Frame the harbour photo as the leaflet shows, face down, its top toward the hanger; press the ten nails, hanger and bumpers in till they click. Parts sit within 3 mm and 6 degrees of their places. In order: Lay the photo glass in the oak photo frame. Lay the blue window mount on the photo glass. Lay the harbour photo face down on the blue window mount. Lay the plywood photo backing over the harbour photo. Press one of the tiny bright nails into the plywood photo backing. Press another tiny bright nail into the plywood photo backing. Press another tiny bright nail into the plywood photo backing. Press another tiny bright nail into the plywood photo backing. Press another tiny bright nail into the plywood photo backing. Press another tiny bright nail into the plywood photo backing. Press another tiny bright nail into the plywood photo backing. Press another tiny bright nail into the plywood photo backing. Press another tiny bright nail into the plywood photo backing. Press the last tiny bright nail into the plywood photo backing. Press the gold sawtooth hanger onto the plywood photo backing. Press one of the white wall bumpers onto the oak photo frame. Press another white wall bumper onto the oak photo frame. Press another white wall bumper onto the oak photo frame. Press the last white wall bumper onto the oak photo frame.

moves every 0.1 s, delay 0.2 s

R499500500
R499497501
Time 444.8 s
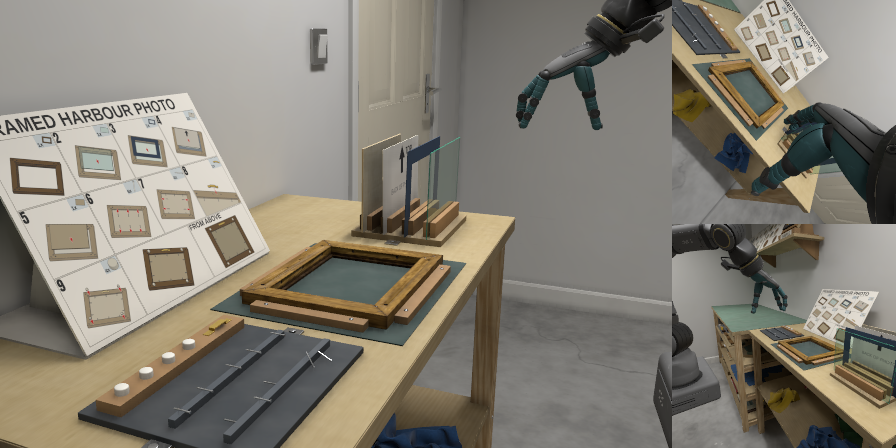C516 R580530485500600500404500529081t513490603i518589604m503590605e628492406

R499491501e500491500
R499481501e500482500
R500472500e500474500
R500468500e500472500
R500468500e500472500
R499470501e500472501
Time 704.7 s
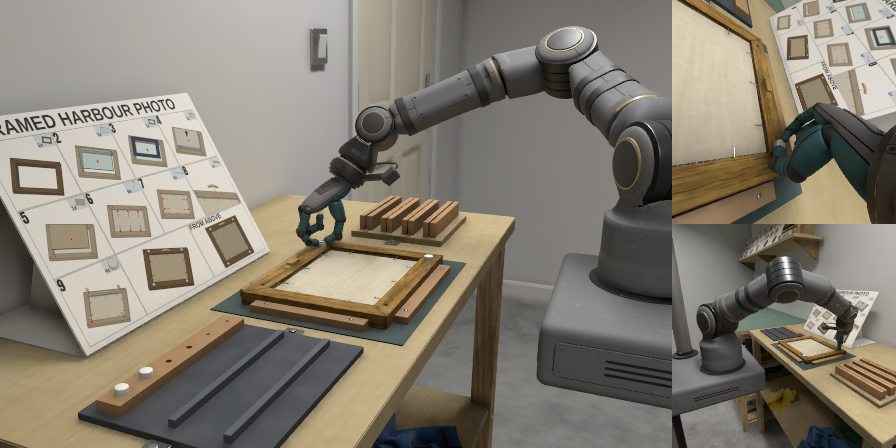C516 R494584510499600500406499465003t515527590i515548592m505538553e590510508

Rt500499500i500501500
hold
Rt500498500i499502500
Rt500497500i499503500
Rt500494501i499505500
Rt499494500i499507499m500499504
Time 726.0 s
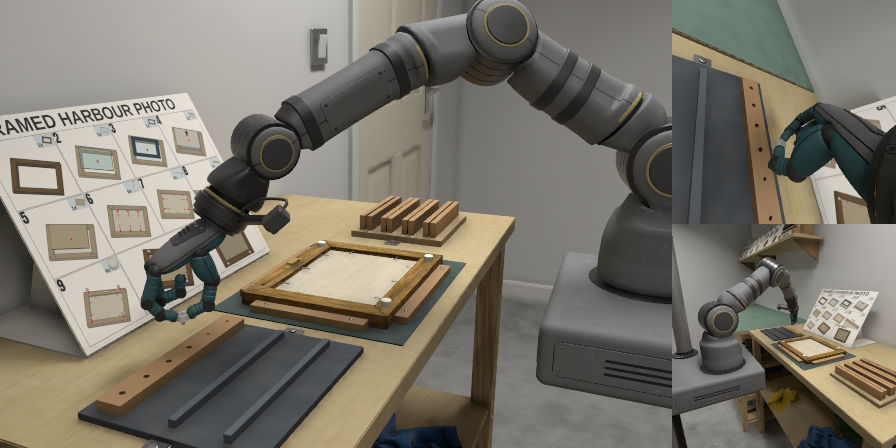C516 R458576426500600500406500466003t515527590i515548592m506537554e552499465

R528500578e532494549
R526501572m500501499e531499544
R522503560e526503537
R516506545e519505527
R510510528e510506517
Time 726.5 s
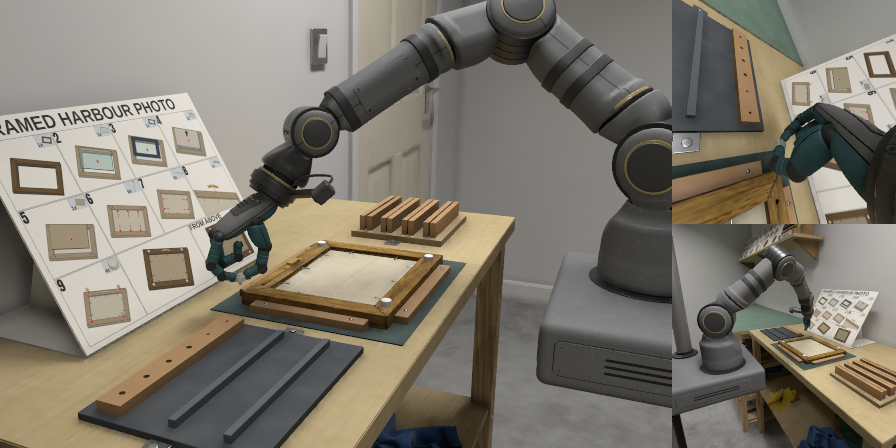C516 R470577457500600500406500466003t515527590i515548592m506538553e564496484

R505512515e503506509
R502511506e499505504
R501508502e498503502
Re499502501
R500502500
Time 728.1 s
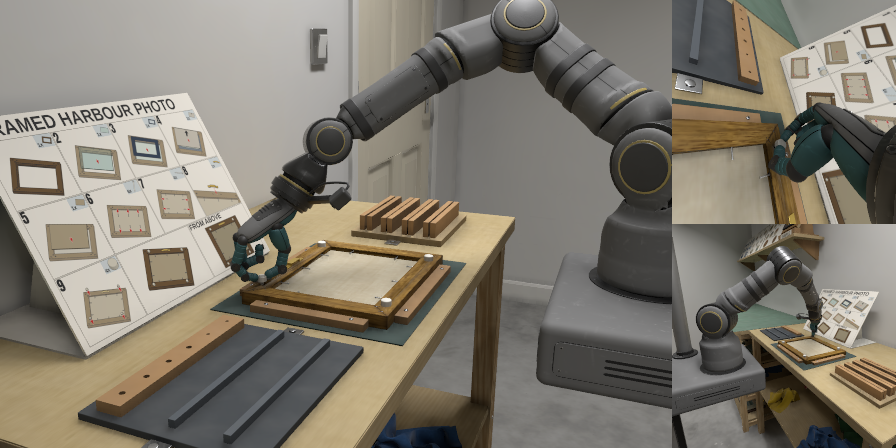C516 R473583466500600500406500466003t514527591i515548592m506538553e565499488

R500509500
R500511500
R500513500
R500515501
R500500501
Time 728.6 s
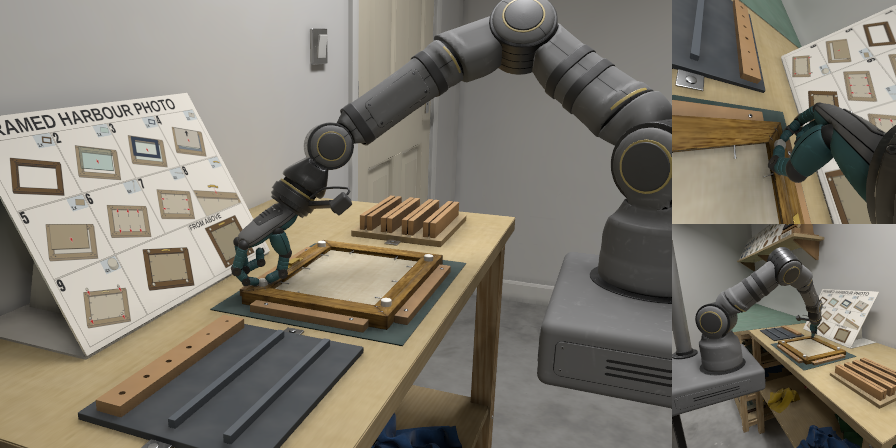C516 R473584466499600500406499466004t515527590i516548592m506538553e565500488

R500500501500500499500
hold
hold
hold
hold
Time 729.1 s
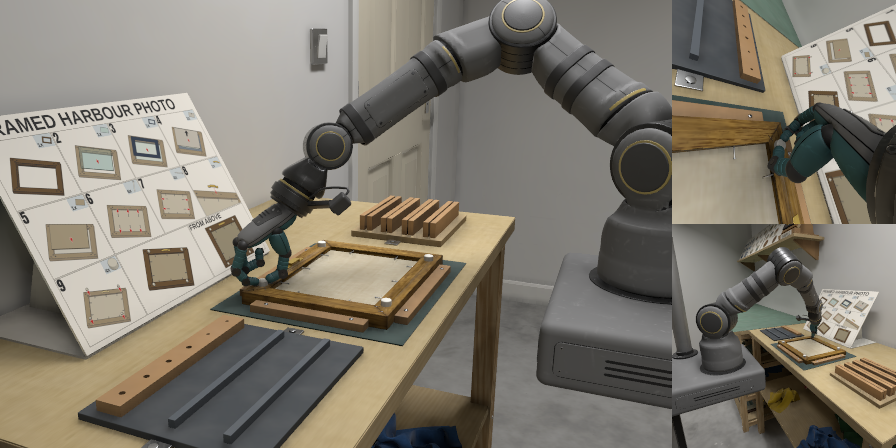C516 R473584466500600500406500466004t515526591i516548592m506538553e565500488

R501501501t501512495i502490494
Rt500500499i500499500
Rt500499500i500501500
Rt500498500i499502500
Rt500497500i500502500
Rt500496500i500503500
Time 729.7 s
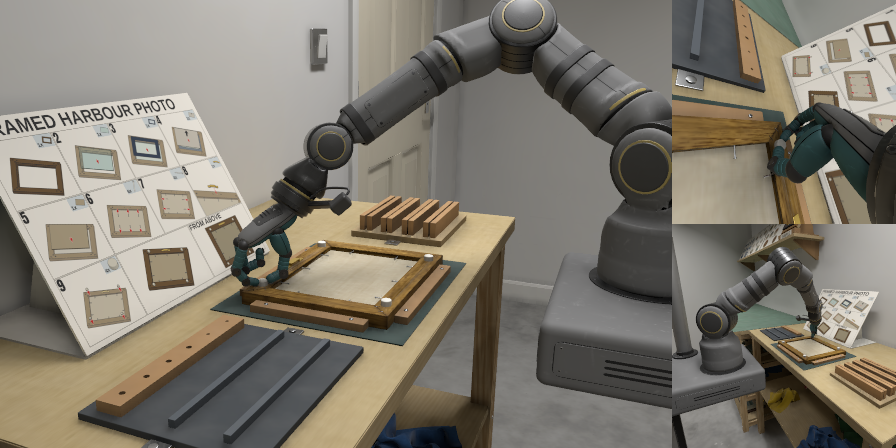C516 R473584466500600500406500466006t515525590i516549592m506538553e565499488

Rt500495500i499509500m500499504
Rt499498500i498510500m500498506
Rt499500500i498509500m500498506
Rm500500505
R500497500t500501500i499503500m500501504
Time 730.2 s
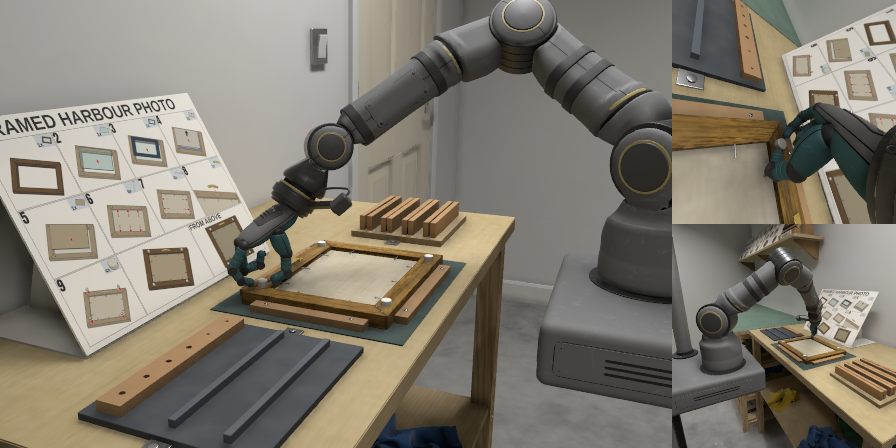C516 R474584466500600500406500466014t514521590i514558591m506536558e565500488

R500491500
R501482497t499493501i499507500
R503472491t498488501i499510500
R506465478t499486506i499513507
R510461463t500485510i500515513
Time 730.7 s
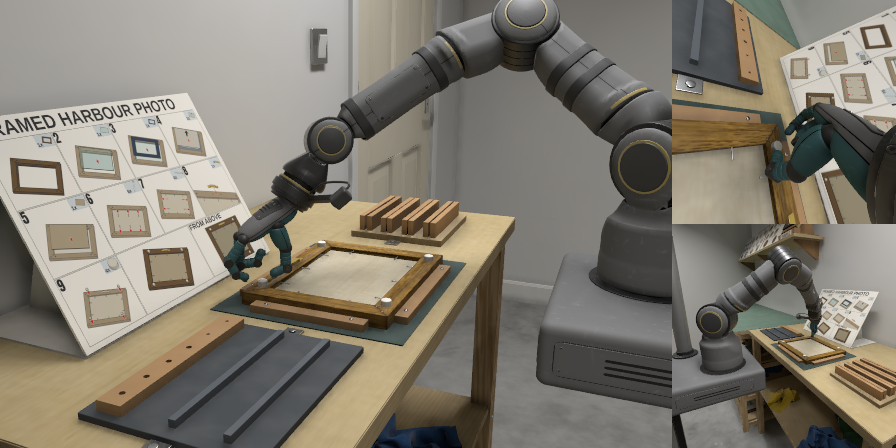C516 R474580465500600500406500466023t513516591i513566591m506537562e567497488

R514460450t500484512i500515512
R517459442t500483507i500512505
R516462444t501488502i501507500
R514468452t500494499
R510478466i500502499
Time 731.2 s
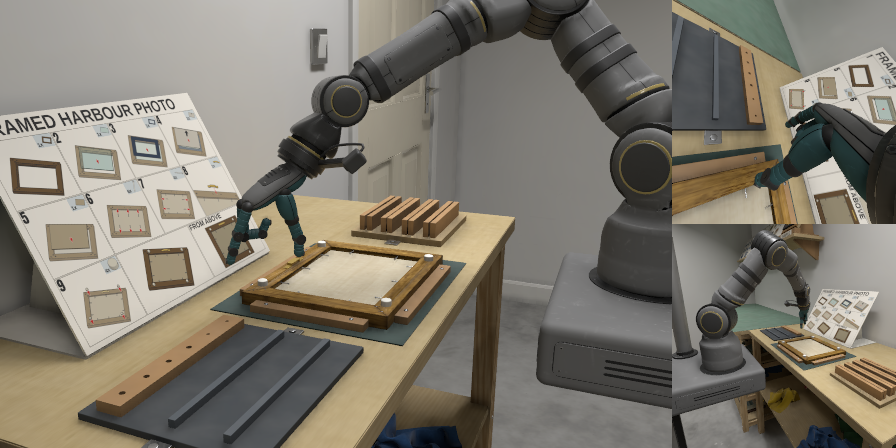C516 R479564446500600500406500466058t513492604i513587604m506537562e572486476

R506487481t499499500
hold
hold
hold
hold
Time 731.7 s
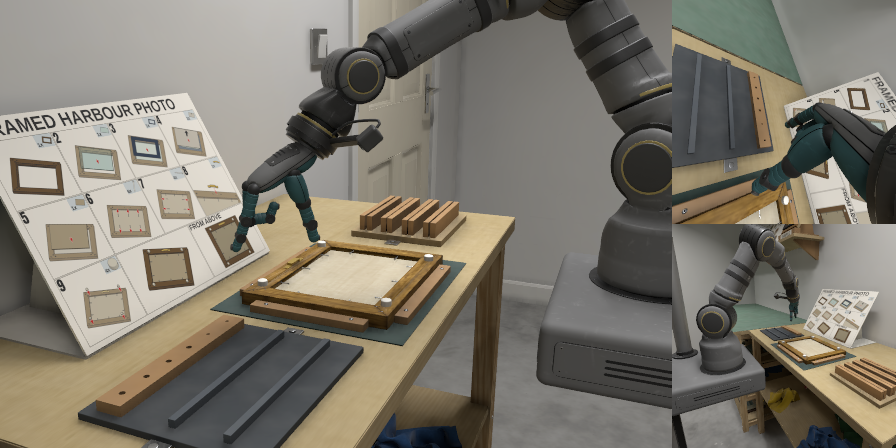C516 R481558437500600500406500466059t512490603i513586605m506537562e574482470

hold
hold
hold
hold
hold
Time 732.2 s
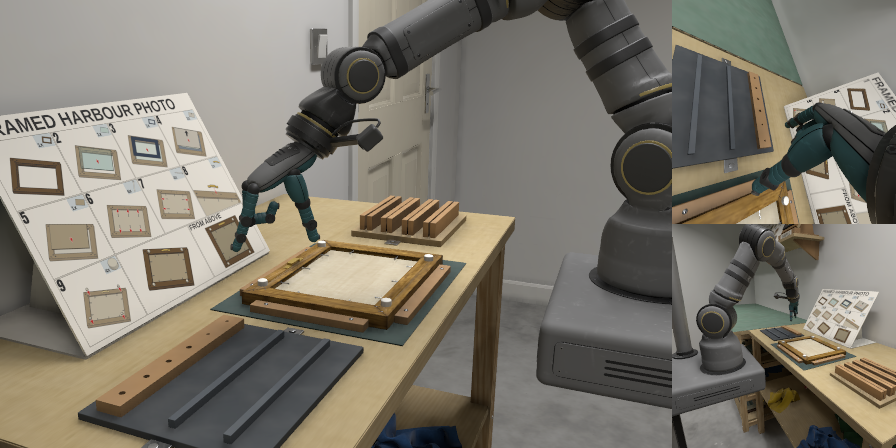C516 R481558437500600500406500466059t512490603i513586605m506537562e574482470

hold
hold
hold
hold
hold
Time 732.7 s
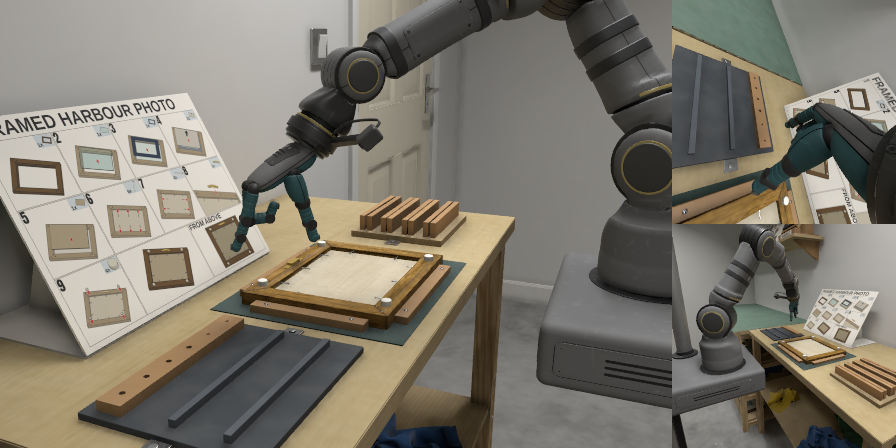C516 R481558437500600500406500466059t512490603i513586605m506537562e574482470

done
